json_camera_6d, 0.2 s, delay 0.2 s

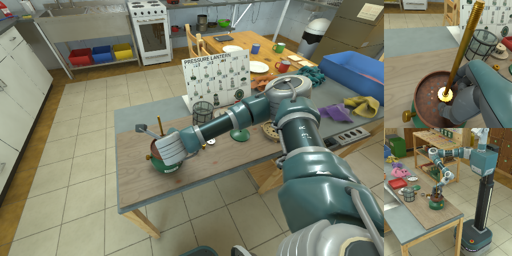R -108 70 622, -40 50 77, 35 -69 63, 18, tips 14 24 123, 15 69 124, 6 45 63, -10 43 56, -22 42 51. Base. Head -20 48. Camera 629, 0 -67 -74
{"arm": {"position": [-0.108, 0.070, 0.622], "rotation": [-0.846, -0.523, -0.104, 0.351, -0.694, 0.629], "gripper": 0.018, "thumb": [0.014, 0.024, 0.123], "index": [0.015, 0.069, 0.124], "middle": [0.006, 0.045, 0.063], "ring": [-0.010, 0.043, 0.056], "little": [-0.022, 0.042, 0.051]}, "base": [0.000, 0.000, 0.000], "head": [-0.348, 0.836]}

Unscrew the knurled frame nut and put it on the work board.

{"arm": {"position": [-0.110, 0.073, 0.619], "rotation": [-0.219, -0.936, 0.275, 0.971, -0.181, 0.157], "gripper": 0.020, "thumb": [0.015, 0.022, 0.124], "index": [0.015, 0.070, 0.125], "middle": [0.006, 0.043, 0.068], "ring": [-0.010, 0.041, 0.060], "little": [-0.021, 0.040, 0.053]}, "base": [0.000, 0.000, 0.000], "head": [-0.347, 0.836]}
